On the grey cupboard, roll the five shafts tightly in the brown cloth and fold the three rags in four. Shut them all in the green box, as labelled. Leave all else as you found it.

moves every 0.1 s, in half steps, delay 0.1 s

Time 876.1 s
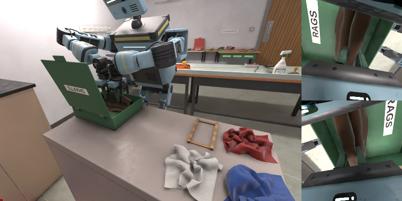C526 R426589452500600500452500412026e366497483 L448590439500600499547501588027e512520400

R506516513 L507516511
R504516509 L504514509
R504514509 L505514508
R503506507 L504508505
hold
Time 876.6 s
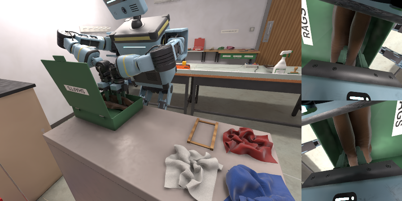C526 R427594455500600500452500412026e366500482 L450595442500600499547501588027e512523400

R500498500 L500498500
hold
hold
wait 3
R502500501 L500500500
R502504501 L502504501
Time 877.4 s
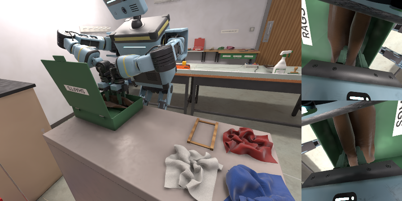C526 R427594455500600500452500412026e366500482 L450595442500600499547501588027e512523400

R501508503 L502508501e500498500
R501508503500498500500 L502508501
R501508503 L503508502501500498500
R502510504 L503510502
R502508504 L502510501
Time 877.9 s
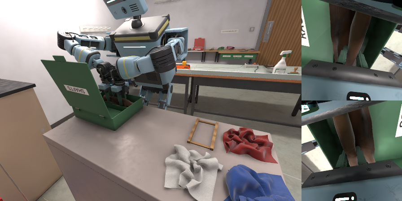C526 R427596455500600500452500412026e367501481 L450597442500600500547500589027e511524400

R501506503500498500500 L502508501
R502506501 L502506501
R502506501 L502506501
R499506502 L500508500
R500496500 L500494500
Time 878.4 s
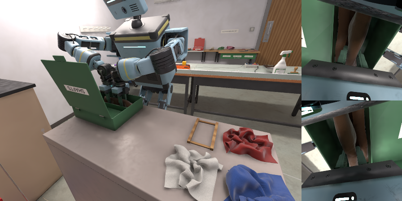C526 R427599455500600500453500412026e367503481 L450600443500600500547500589027e511525401

L500492500
R500498500
hold
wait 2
R499502502500500500510 L500500500499502502510
R499502502500500500503 L501502498499502502503
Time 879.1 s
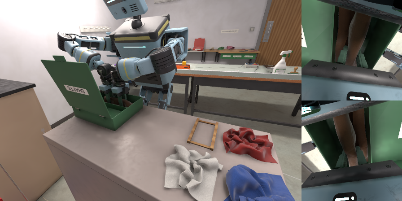C526 R427598455500600500453500412026e367503481 L450599443500600500547500588027e511525401

L501502498
R500502500 L500500500
L500502500
R500500500500500500503 L500502500500500500503
hold
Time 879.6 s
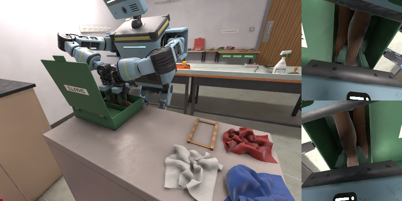C526 R427599455500600500453500412030e367503481 L450600442500600499547501588030e512525400

R501500498500500500504 L498500499500500500506
hold
R500500500500500500503 L500500500500500500503
R498500499 L501500498
R498500499500500500503 L499500497500500500503
